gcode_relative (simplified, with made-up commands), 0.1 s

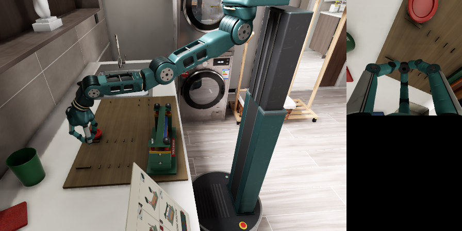R 699 207 119, 0 0 -100, -100 -2 0, 20, tips 0 -19 152, 16 9 152, -16 9 152. Base. Camera 377 884 672, -4 -83 -56, -100 5 -2

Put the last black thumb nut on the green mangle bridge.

G91 G1 X-0.1 Y0.0 Z9.0 A0.0 B0.0 C0.0 S5.5
